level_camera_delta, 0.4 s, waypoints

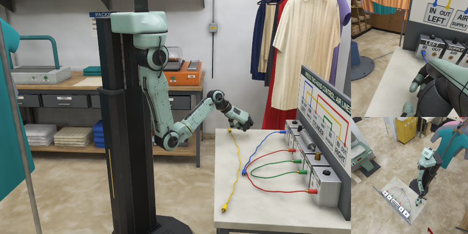R 347 669 1663, 14 92 37, 94 0 -35, 13, tips 22 33 128, 23 79 131, 8 52 90, -14 48 80. Base. Camera 707, -1 34 94, 100 2 0

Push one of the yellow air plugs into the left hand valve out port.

R451507521501459500499t500499501i500501500m500500500r500500500 B500500500
